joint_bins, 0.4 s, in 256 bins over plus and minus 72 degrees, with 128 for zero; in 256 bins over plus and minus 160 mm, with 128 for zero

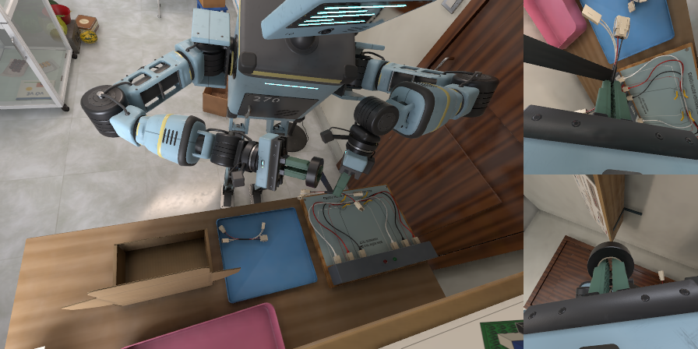R joints 110 48 -81 120 -54 -18 22, 527 -34 457, 47 81 35, 57 3 -82, 7. L joints 147 33 -101 115 -89 74 -40, 496 91 319, 44 -11 -89, -74 51 -44, 3. Torso joints 415. Base. Camera 772 -244 860, -50 21 -84, 8 98 19

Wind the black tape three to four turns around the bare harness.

151 126 99 144 183 88 95 70 118 127 127 122 132 124 111 0 129 128 128 128
